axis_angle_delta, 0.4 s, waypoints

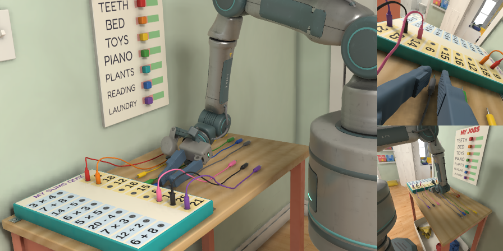R 542 -95 31, 41 83 -39, 91 -40 10, 18. Base. Camera 187 1064 535, 23 -93 -29, -97 -22 -5

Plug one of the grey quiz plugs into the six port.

position: 0.1 0.3 -1.2; rotation: 0.24 0.15 0.96 0.2
base: 0.0 0.0 0.0
